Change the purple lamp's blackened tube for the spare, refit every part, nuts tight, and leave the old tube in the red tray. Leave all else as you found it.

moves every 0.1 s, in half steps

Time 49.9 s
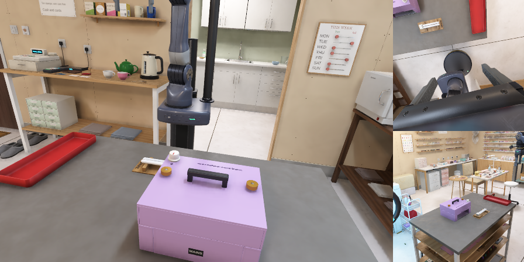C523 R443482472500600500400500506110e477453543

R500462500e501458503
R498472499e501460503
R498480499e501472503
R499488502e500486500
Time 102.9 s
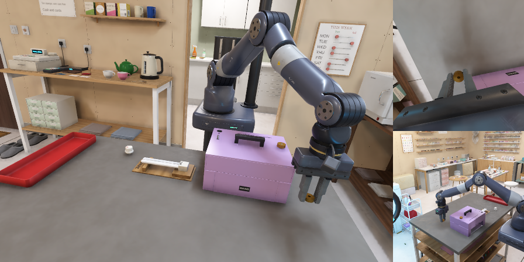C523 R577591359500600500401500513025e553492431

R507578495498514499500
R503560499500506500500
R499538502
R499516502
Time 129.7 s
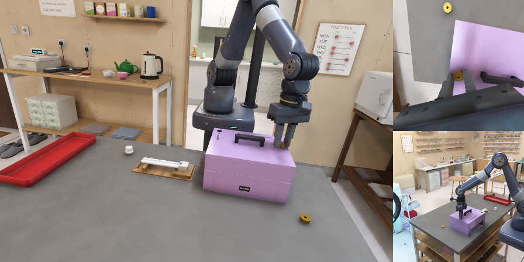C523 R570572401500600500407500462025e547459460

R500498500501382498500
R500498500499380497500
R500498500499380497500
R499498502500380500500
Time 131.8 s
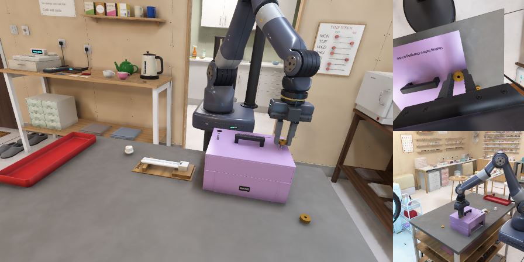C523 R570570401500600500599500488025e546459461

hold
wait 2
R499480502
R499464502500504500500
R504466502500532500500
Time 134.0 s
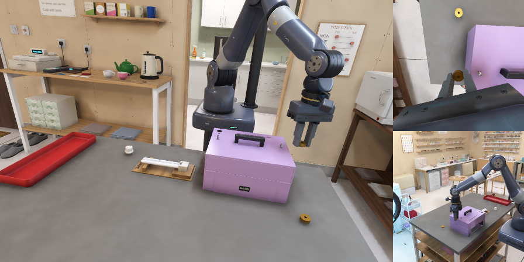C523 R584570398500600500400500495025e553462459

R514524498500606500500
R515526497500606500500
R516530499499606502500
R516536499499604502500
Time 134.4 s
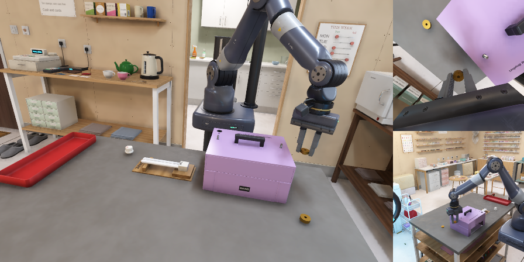C523 R588576397500600500426500567025e556466455

R514544498498604499500
R513556497498606499500
R513566500500600500500
R512576499500578500500
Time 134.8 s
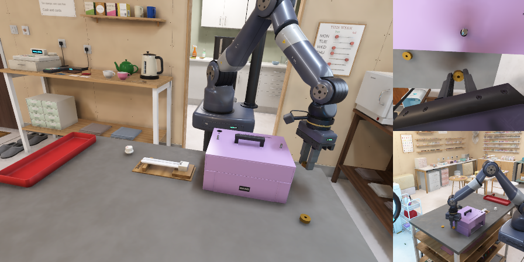C523 R591588396500600501493499600025e560472450

R507576499498552499500
R502560501498526499500
R499540502
R498520504
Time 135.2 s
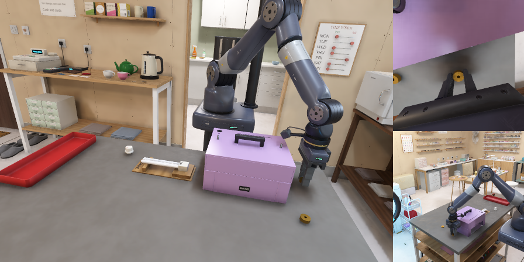C523 R592601396500600500517500599025e564480444

R498504504500500500500
hold
hold
hold
R497502501
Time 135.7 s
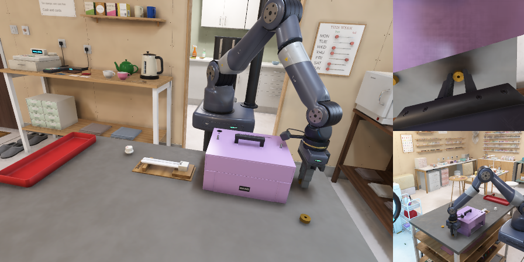C523 R592602396500600500517500599025e564480444

R497504501
R499504502500502500500
R499504502
R499504502
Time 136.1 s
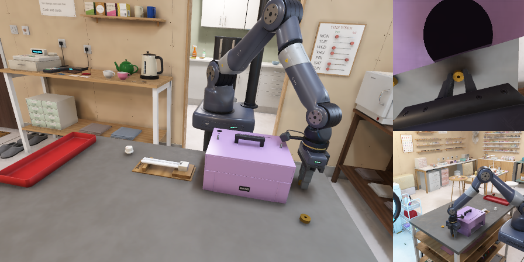C523 R592604396500600500518500598025e565481443

R499504502
R499504502
R499498502
hold
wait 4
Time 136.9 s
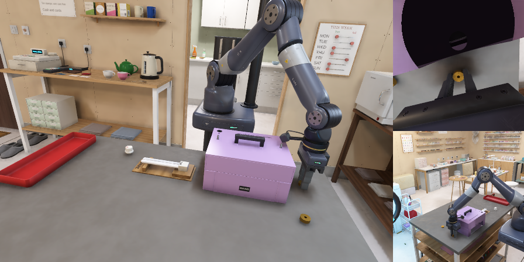C523 R592604396500600500518500598025e565481443

R497498501500500500510
hold
hold
hold
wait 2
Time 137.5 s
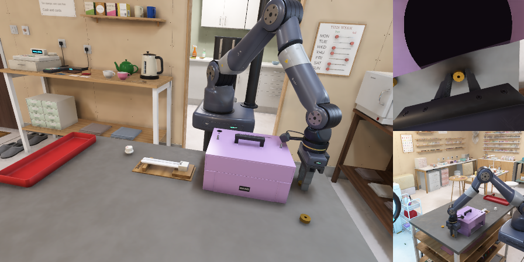C523 R592604396500600500518500598035e565481443

R499478502
R499452502500500500503
R495424502
R487406503
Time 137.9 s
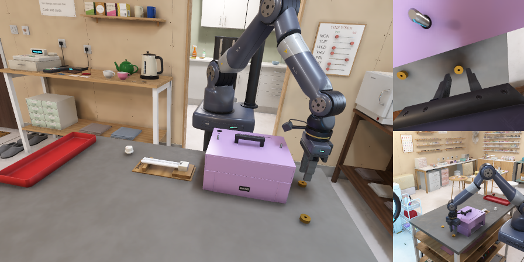C523 R592592396500600500518500598038e562476447

R475398505
R460402509
R441412510
R427422512
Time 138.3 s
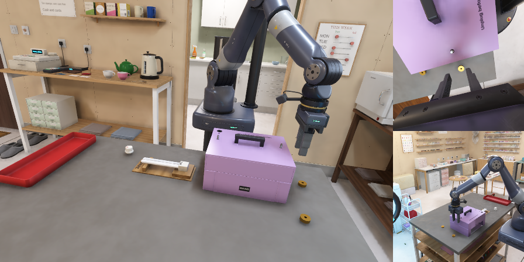C523 R582572398500600500518500598038e553464457

R415434513
R407448516
R399460518
R397466517
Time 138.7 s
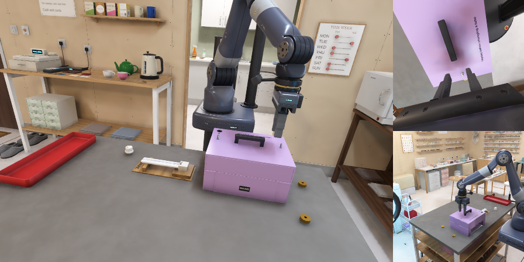C523 R561562401500600500518500598038e542456466

R405470515
R419472513
R444474510
R468476506
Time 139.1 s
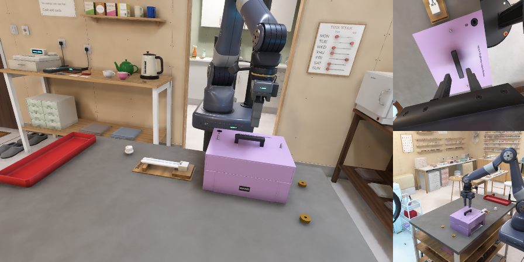C523 R547556403500600500518500598038e535452472

R487484503
hold
hold
hold
hold
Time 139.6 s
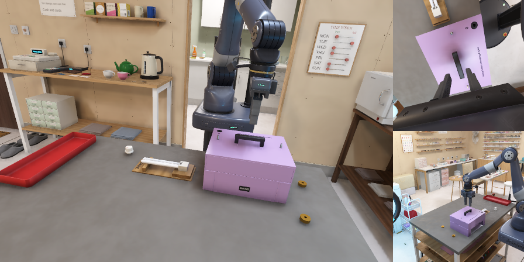C523 R546554403500600500518500598038e534451473

R499520502
R499544502
R501562503
R501568503
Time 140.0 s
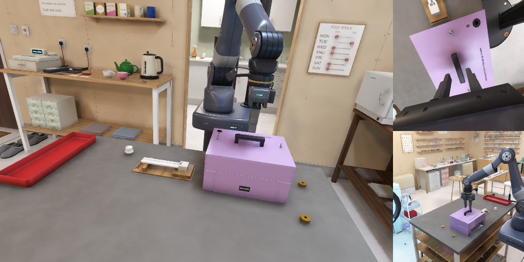C523 R546563403500600500518500598038e535453469

R499556502
R497540501
R498520504
hold
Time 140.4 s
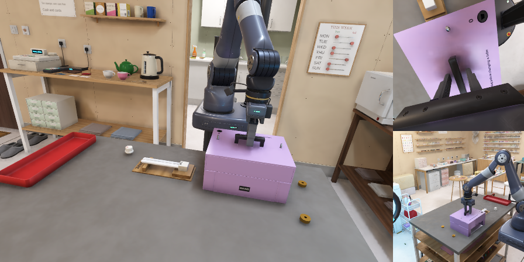C523 R546572403500600500518500598038e536456464

R499498502
R498498499498500499469
hold
hold
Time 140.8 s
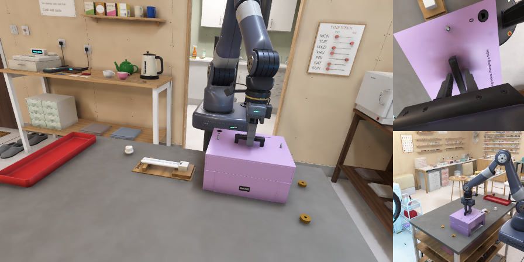C523 R546572403500600500518500598024e536456464

hold
R499498502
hold
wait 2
R499478502
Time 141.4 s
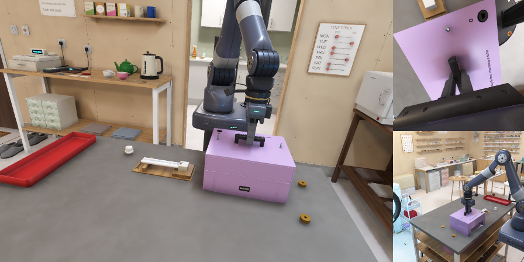C523 R546572403500600500518500598016e536456464

R499458502
R499442502500500500500
R499434502
R499432502
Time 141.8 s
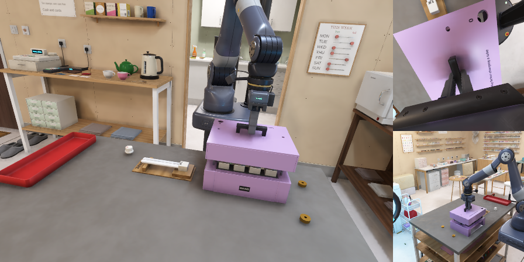C523 R546561403500600500518500598016e535453470

R498434499
R491442487
R484452470
R473466444
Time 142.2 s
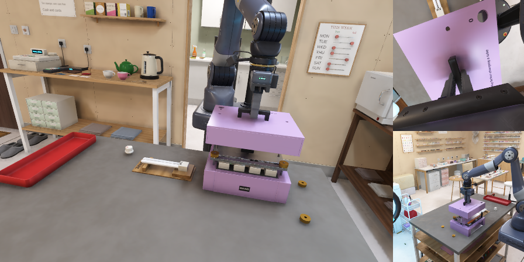C523 R545549400500600500518500598016e534451473

R462476420
R458488407
R456502406
R455516408
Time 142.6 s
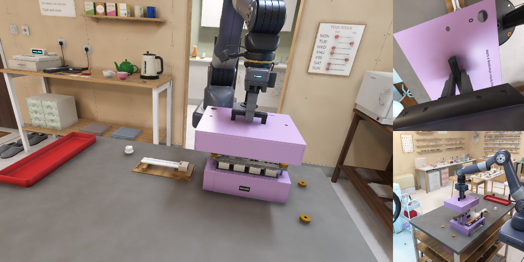C523 R536547381500600501518499598016e531458459

R458526411
R461540417
R463552423
R467566432
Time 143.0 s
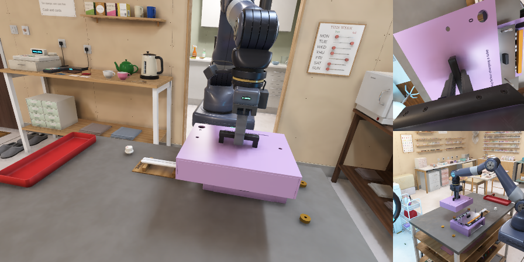C523 R529554364500600501518499598016e528472442

R473578444
R479588458
R485594468
R491588482
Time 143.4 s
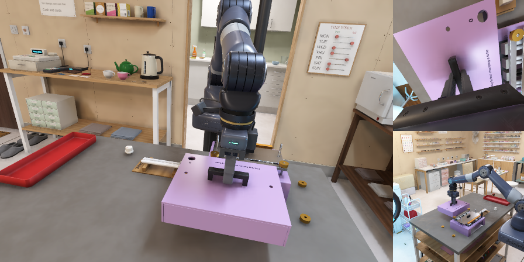C523 R523574351500600500518500598016e526486430

R495576493
R498556499
R499538502
R499516502
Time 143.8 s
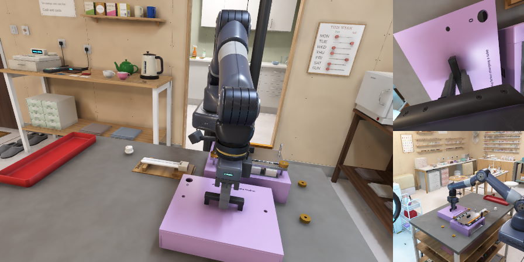C523 R523588350500600500518500598016e525493426

hold
hold
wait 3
R500496504
hold
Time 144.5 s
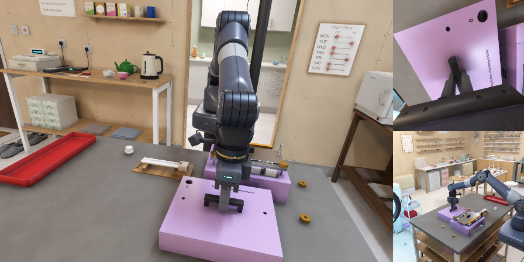C523 R523589350500600500518500598016e525493426

hold
hold
R499498502
R499500502
R499502502
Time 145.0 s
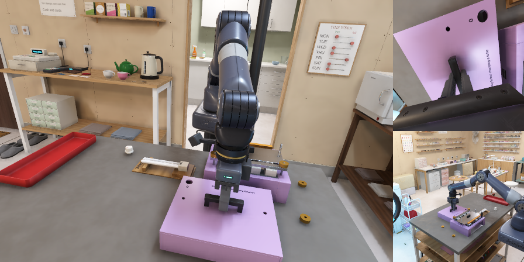C523 R523589350500600500518500598016e525493426

R499502502
R499502502
R499502502
R499502502
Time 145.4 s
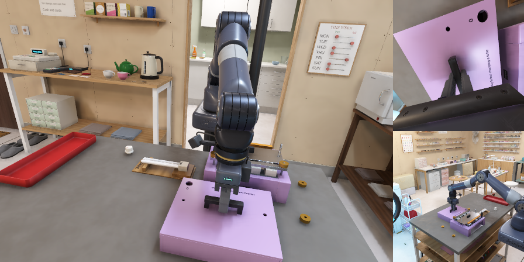C523 R523590350500600500518500598016e525494426

R498504504
R499496502
hold
hold
hold
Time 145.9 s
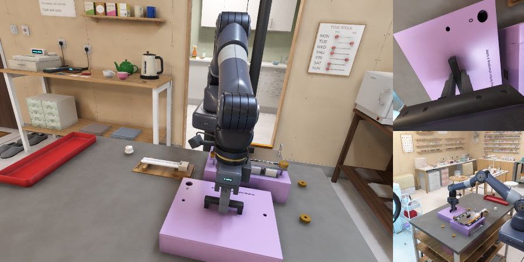C523 R523590350500600500518500598016e525494426

hold
hold
R498498504500500500522
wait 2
R501500503
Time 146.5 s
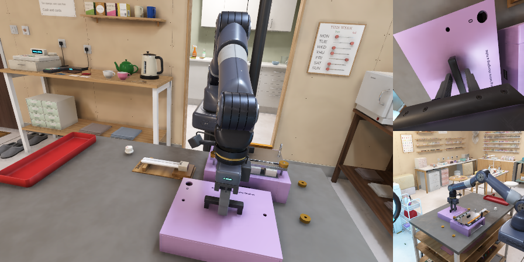C523 R523590350500600500518500598037e525494426

hold
hold
hold
hold
R499476502
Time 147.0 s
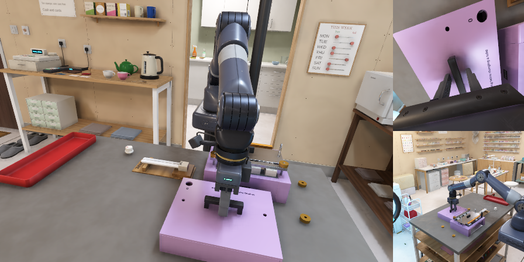C523 R523590350500600500518500598038e525494426

R498452504500500500496
R502442510
R507446522
R519450550
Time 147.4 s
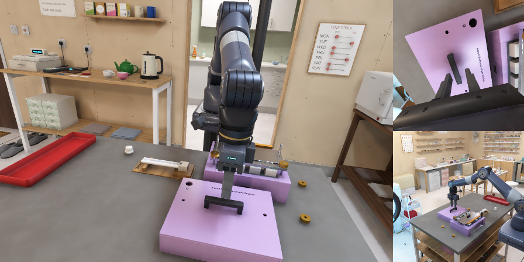C523 R524578353500600500518500598034e526487430

R532456579
R542460595
R543466600
R541470600
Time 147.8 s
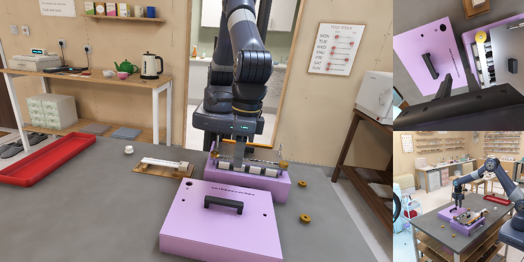C523 R533571373500600500518500598034e530470444

R541470600
R542468602
R543468600
R539468591
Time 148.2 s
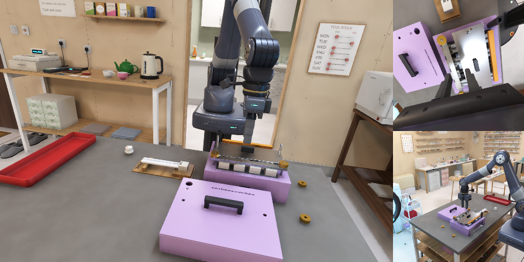C523 R542564395500600500518501598034e534457461

R532468579
R521468556
R513472531
R504484513
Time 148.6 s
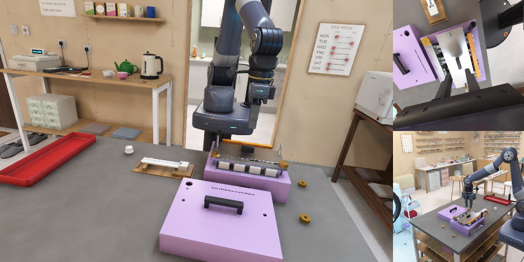C523 R546558405500600500518500598034e535452473

hold
hold
hold
hold
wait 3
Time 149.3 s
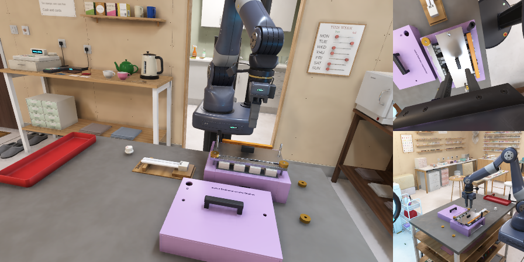C523 R546558405500600500518500598034e535451473

hold
R498518499
R498538499
R499556502
R499564502500498500500
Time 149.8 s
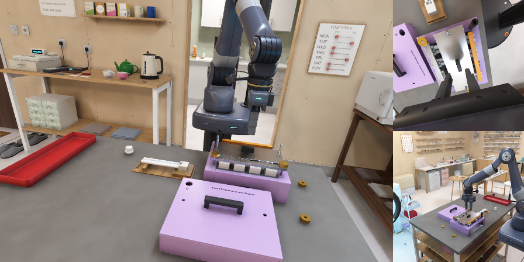C523 R546566405500600500518500598034e535453469

R499566502
R499562502
R498548504
R499530502498500499500
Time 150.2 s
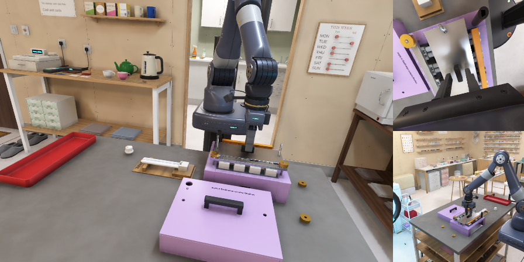C523 R546579405500600500517500599034e537458461

R499514502
R499504502
hold
R499498502500500500467
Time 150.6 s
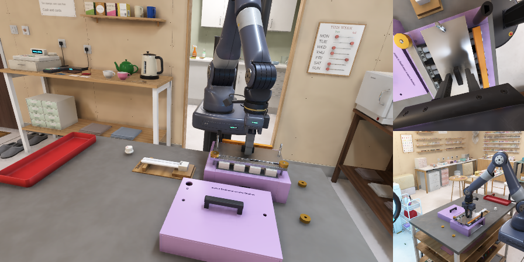C523 R546581405500600500517500599034e537458459

hold
hold
hold
hold
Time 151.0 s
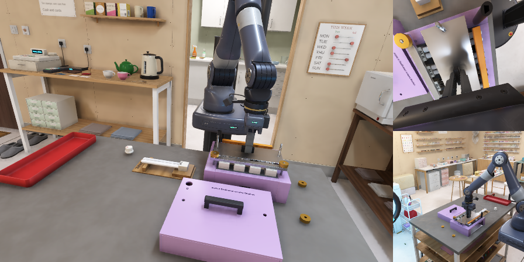C523 R546581405500600500517500599012e537458459

hold
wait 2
R497478501
R497456501
R499442502
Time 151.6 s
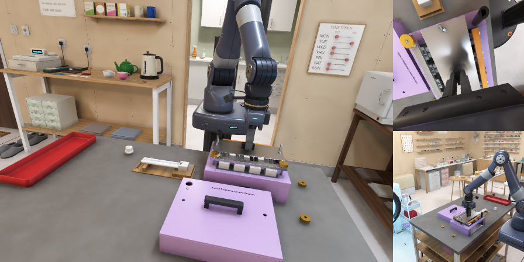C523 R546576405500600500517500599011e536457462

R497436501
R491442500
R479454496
R451472486
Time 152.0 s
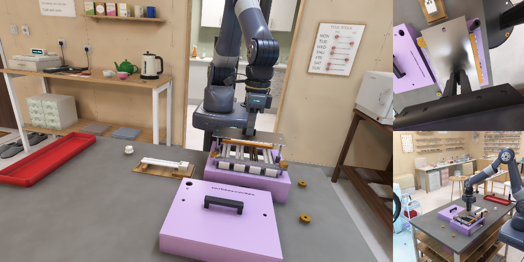C523 R544565405500600500517500599011e534453469

R421484478
R401494474
R396502472
R396508472
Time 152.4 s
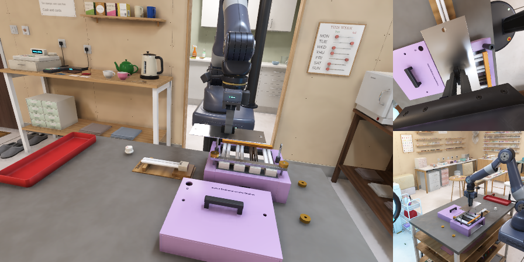C523 R525563399501600500517500599011e527454466

R396512472
R396516472
R397520473
R397524473
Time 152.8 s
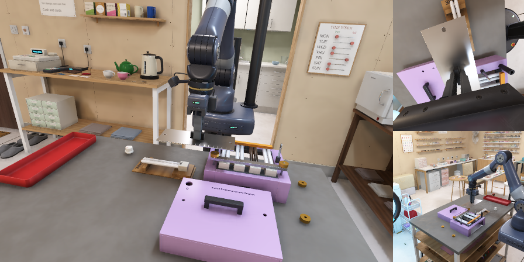C523 R503566392500600500517500599011e518459459

R400530472
R402534473500502500500
R404540474
R407546475
